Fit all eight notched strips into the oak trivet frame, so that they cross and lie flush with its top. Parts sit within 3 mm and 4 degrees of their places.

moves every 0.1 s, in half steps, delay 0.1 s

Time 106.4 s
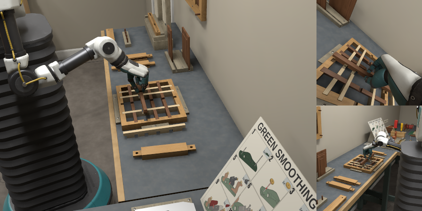C533 R470682556503600496599498515000t515536624i516558625m507545562r490544556l479539553e371651528

R496506501
R498508502
R500508502
R500510502
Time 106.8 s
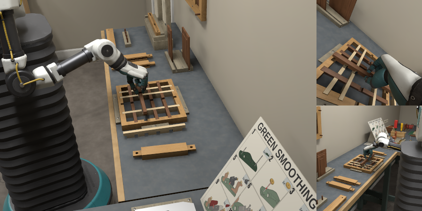C533 R470684555504600497599496515000t515536624i516558625m507545562r490544556l479539553e369650527

R500508502
R500508502
R500508502
R498510502
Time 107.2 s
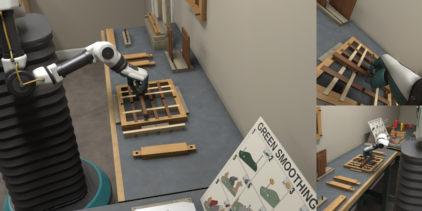C533 R470686555504600497599496515000t515536624i516558625m507545562r490544556l479539553e369651528

R498508502
R500508502
R500508502
R500510502
